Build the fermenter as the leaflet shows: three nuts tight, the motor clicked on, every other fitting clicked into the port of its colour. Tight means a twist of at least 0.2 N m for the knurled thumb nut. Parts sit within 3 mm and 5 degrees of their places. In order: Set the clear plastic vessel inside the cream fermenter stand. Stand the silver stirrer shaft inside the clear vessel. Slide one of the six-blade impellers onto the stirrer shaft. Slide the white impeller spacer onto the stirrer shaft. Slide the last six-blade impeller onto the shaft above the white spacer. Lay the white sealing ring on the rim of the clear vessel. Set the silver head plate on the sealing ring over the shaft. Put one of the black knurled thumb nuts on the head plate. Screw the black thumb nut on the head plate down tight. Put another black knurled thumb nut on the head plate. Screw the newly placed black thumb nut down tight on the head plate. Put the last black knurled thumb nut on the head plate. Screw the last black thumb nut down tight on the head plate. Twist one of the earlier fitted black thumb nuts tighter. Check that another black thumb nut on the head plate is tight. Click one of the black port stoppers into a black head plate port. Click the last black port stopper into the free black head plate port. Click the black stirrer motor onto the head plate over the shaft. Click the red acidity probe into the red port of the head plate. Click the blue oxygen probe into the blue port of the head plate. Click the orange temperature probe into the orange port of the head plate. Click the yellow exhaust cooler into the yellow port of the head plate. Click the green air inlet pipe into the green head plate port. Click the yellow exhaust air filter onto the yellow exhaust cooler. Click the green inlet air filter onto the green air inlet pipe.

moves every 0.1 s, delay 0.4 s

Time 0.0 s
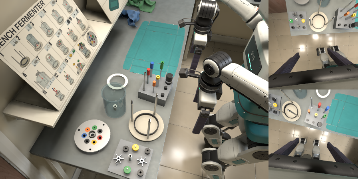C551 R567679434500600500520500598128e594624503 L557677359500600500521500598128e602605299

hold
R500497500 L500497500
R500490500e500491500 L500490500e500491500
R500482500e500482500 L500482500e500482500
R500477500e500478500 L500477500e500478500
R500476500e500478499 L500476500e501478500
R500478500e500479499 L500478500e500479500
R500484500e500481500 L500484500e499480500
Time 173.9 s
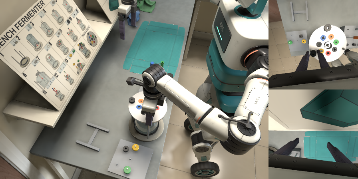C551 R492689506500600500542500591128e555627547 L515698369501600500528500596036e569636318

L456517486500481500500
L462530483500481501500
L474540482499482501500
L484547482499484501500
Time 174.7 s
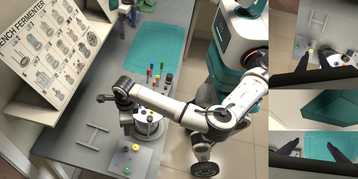C551 R492689506500600500542500591128e555627547 L490710359502600500487501599040e557640328

L501527499
L500517499
L500508499
hold
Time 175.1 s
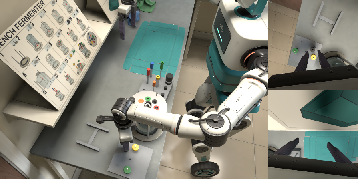C551 R492689506500600500542500591128e555627547 L489730355501600500483501599040e557648329

hold
hold
hold
hold
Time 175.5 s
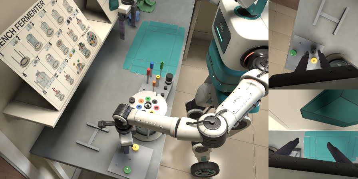C551 R492689506500600500542500591128e555627547 L489735355501600499483501599040e557650329

hold
L499503500501500500500
L499506500e498499502
L499509500
L499510500500500501500
L501510500
L500507500
hold
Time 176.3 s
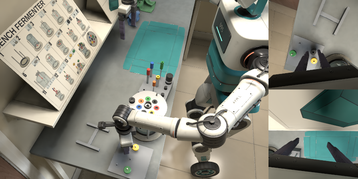C551 R492689506500600500542500591128e555627547 L489736355501600500483500599040e556650330

hold
L500500500500500500472
hold
hold
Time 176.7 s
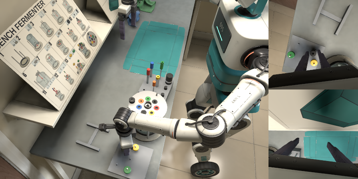C551 R492689506500600500542500591128e555627547 L489740355500600500483500599040e556651330

hold
hold
hold
hold
hold
